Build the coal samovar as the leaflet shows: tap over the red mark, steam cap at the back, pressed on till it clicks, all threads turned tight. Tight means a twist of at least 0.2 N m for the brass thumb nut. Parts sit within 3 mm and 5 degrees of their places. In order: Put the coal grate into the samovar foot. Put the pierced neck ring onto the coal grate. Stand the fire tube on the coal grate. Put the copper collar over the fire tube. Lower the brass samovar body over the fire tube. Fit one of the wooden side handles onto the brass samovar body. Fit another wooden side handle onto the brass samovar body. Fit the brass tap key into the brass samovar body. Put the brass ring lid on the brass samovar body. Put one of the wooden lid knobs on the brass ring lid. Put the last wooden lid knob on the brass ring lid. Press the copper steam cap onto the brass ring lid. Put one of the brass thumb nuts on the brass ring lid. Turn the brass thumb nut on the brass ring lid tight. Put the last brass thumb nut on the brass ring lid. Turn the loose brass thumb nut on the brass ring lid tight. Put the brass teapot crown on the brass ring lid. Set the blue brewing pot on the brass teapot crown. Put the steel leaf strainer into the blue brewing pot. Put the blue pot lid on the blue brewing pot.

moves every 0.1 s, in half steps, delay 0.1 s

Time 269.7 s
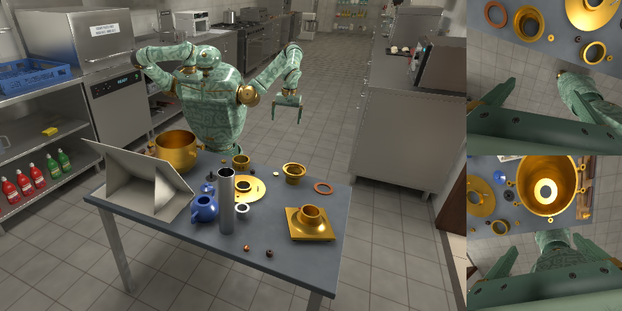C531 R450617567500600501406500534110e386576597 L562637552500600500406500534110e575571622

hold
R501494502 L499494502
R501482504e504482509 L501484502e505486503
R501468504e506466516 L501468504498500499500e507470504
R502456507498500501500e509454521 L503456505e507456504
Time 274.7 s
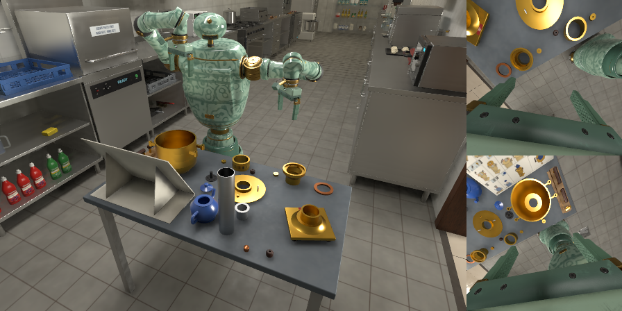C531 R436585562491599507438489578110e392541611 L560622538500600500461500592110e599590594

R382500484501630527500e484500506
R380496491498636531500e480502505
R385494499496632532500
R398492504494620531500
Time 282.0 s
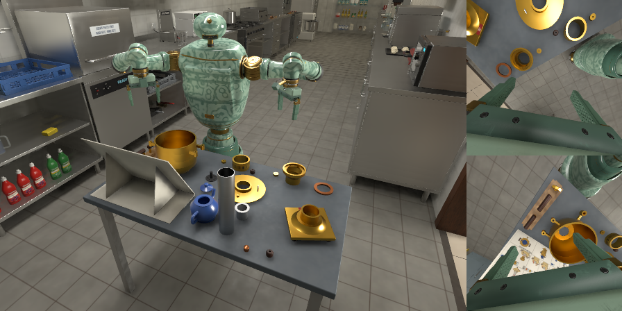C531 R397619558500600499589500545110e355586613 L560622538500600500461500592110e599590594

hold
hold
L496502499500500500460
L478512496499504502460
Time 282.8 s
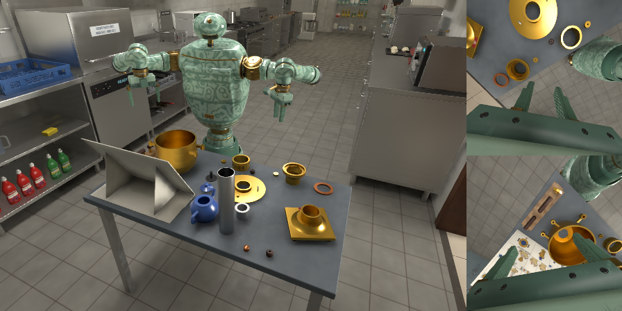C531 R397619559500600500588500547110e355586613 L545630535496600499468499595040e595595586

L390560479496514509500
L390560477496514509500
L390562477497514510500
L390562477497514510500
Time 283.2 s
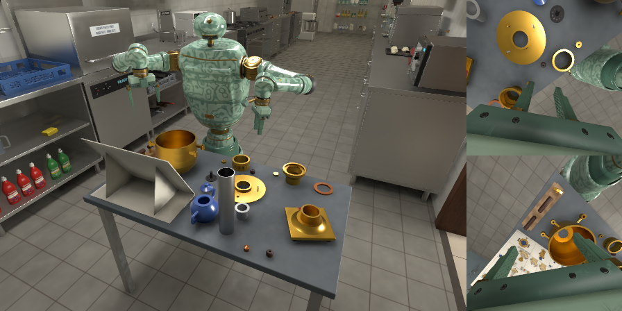C531 R397619559500600500588500547110e355586613 L525641530491600498476500597040e588600575

L390564479497514512500
L392566480497512512500
L393566480497512510500
L395568481497514510500
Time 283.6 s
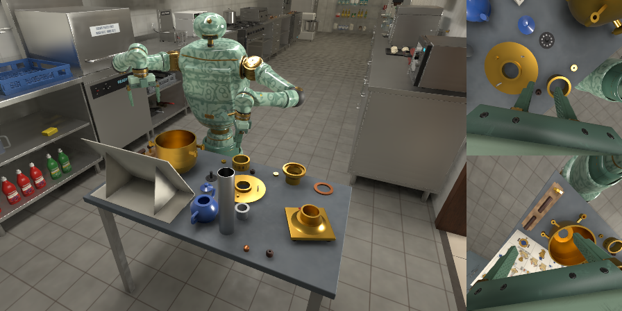C531 R397619559500600500588500547110e355586613 L499657525483599499487499599040e569614562

L397572481497514510500
L403576483497512510500
L415576484497512510500
L441570489498510508500
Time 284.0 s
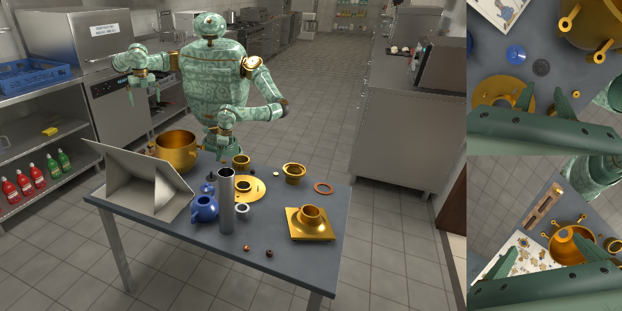C531 R397619559500600500588500547110e355586613 L478673520477597501497499600040e552626558

L464556495497508505500
L486532498497504503500e485526511
hold
L500500500
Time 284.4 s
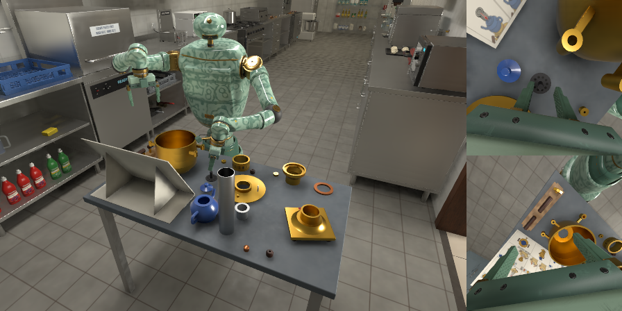C531 R397619559500600500588500547110e355586613 L473681520475597501501499600040e547631559

hold
L500500500
L503504495499500502500
L504512491
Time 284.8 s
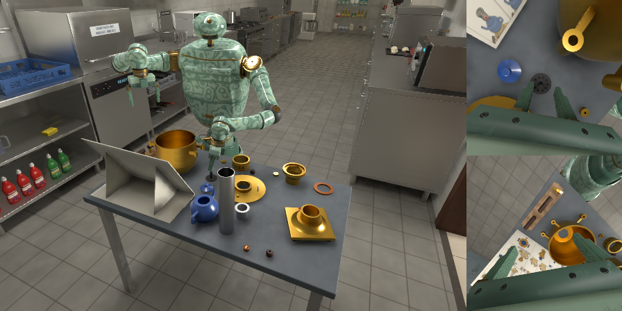C531 R397619559500600500588500547110e355586613 L473681519474597500501500600040e547632560

L503526495
L500536500
L502536501
L502530501
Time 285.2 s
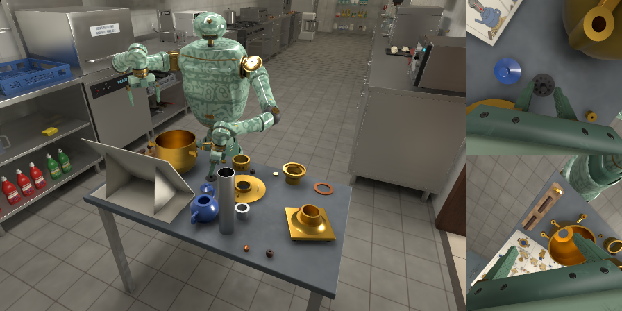C531 R397619559500600500588500547110e355587613 L473687518474596501501500600040e546634561

L501518502
L499506502
hold
hold
hold
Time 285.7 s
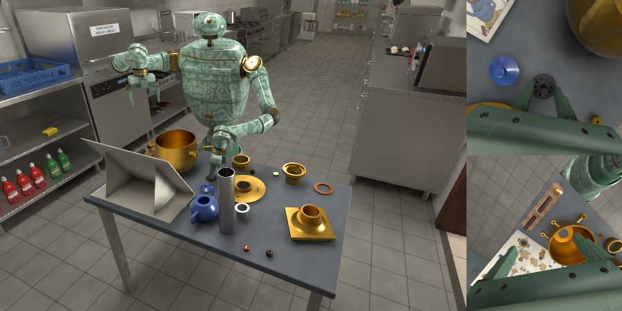C531 R397619559500600500588500547110e355586613 L474690518474596500501500600040e546636562

hold
hold
L499496502
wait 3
L502500501500500500460
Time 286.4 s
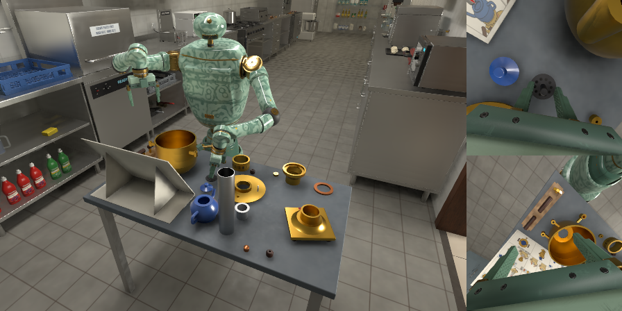C531 R397619559500600500588500547110e355586613 L473690518474596500501500600040e546636562

hold
L500498500
hold
L500488500500502500500
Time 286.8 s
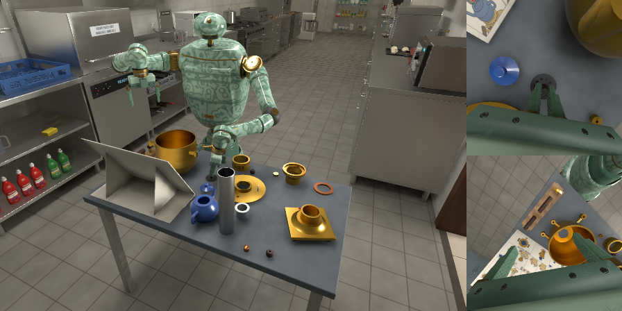C531 R397619559500600500588500547110e355587613 L474690518474596500501500600013e546636561

L499470502500504500500
L499448502500514500500
L501430502500526500500
L501426502500532500500
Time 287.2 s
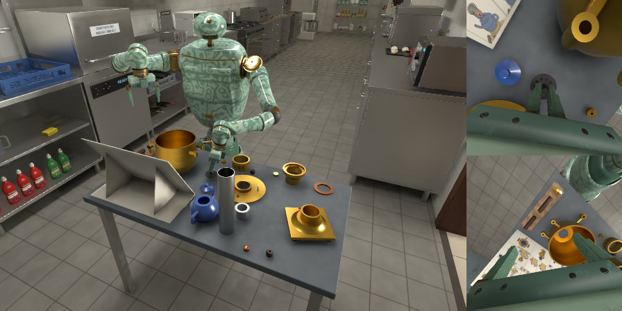C531 R397619559500600500588500547110e355586613 L474680519474597503512500599013e547631559

L499438502500530500500
L499460502500520500500
L499482502502510501500
hold
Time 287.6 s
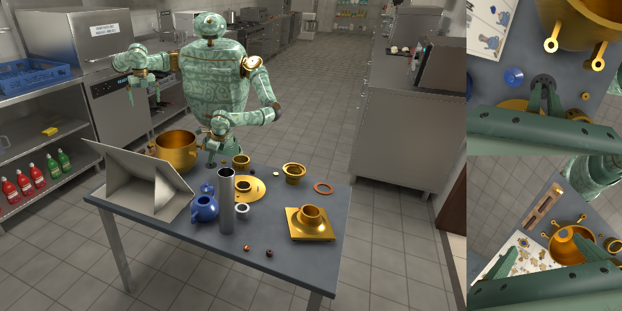C531 R397619559500600500588500547110e355586613 L474672519475597507527500596013e546627557

L500498500500500500500
hold
B501501500
B502505502
B504511504
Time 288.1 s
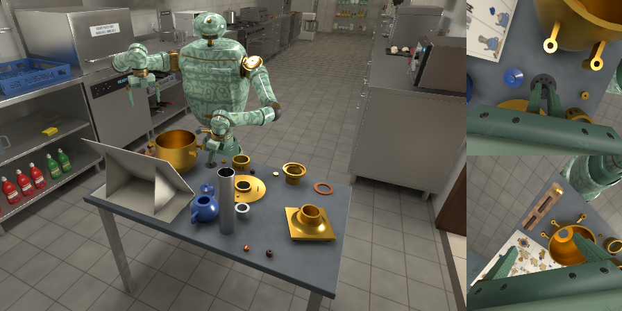C531 R397619559500600500588500547110e355586613 L474672519475597507527500596013e546627556

B506518505
B509524507
B511529509
B513534511
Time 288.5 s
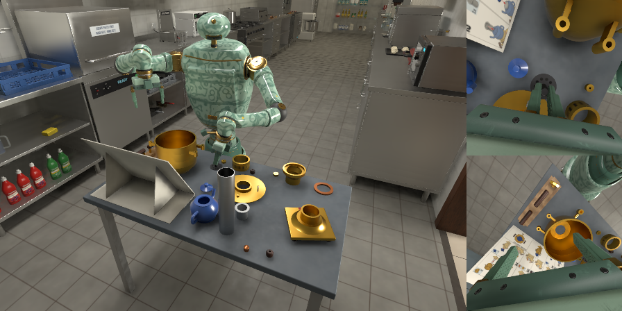C531 R406619551500600500587500549110e365587603 L484671513475597506525500597013e557627551

B515539512
B516543514
B517547515
B519551516
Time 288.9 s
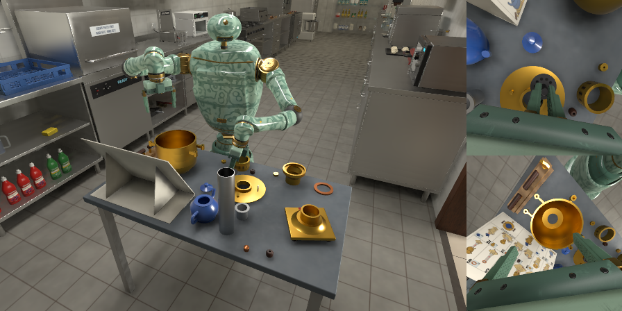C531 R425619536500600500585500552110e383587586 L504672501475597506521500598013e577627542

B520555517
B521557518
B522558519
B522560519
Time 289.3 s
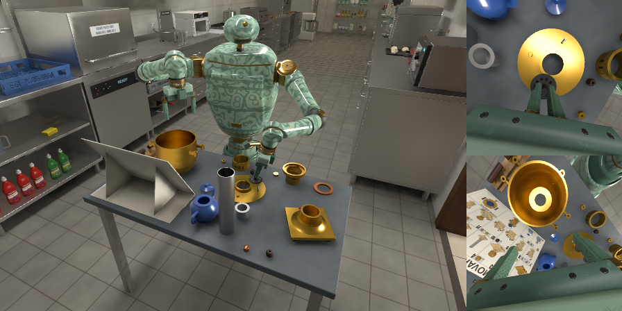C531 R448619520500600500583500556110e401587570 L528672488474597504517500599013e596627533

B522560519
B522560519
B522559519
B521558518
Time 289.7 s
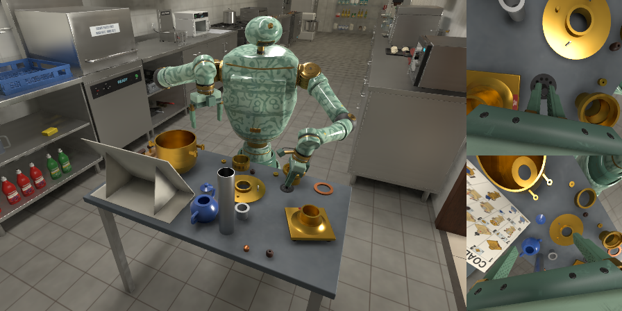C531 R481619499500600500579500561110e434586543 L563672473474597503510500599013e632627521

B521556517
B520554517
R499498502 B519550516
B517546514
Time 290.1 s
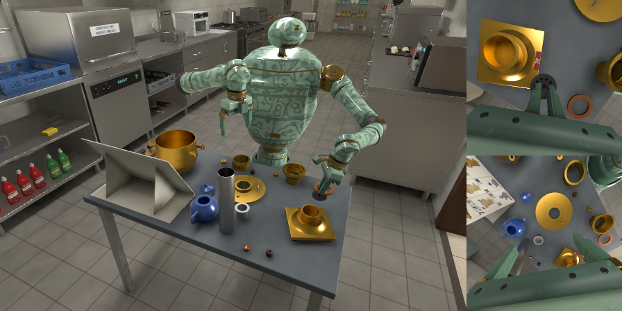C531 R510619483500600500576500565110e460586525 L593672461474597501505500600013e658627513

B516542513
B514538512
B512533511
B510527509
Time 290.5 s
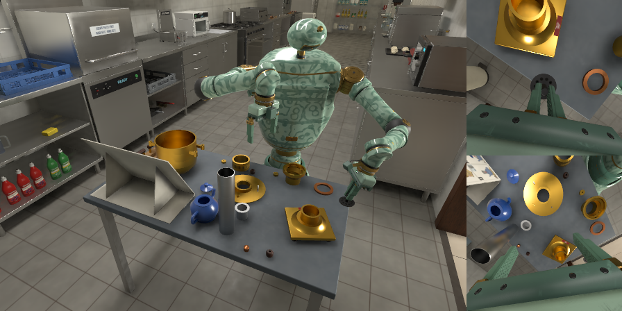C531 R531619473500600500573500568110e479586514 L615672454474597500501500600013e677627508

B508521507
B506515505
B504509503
hold
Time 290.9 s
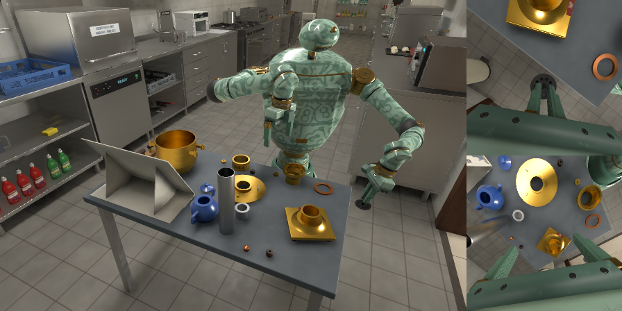C531 R542619468500600500572500569110e487586509 L626672451474596500500500600013e686627507

hold
L496496501
L480492499
L458486493
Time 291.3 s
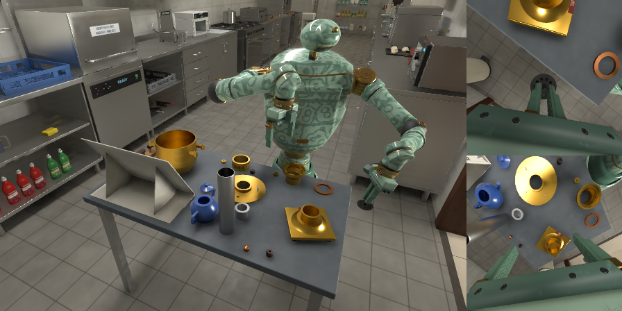C531 R542619468500600500572500569110e487586509 L626671450474597500499500600013e685627506

L430476490
L408470486
L394468485500502500500
L391468484
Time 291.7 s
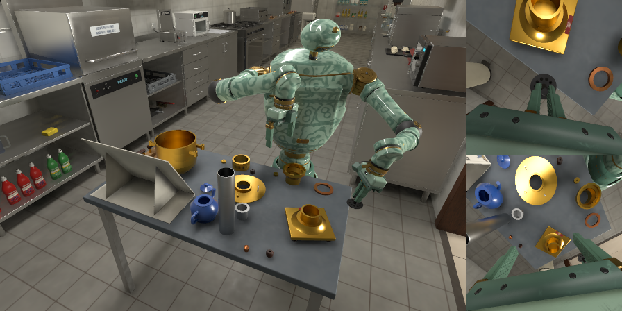C531 R542619468500600500572500569110e487586509 L609667448474597500500499600013e670624498

L389468483
L389472483
L392480484
L400488486498502501500
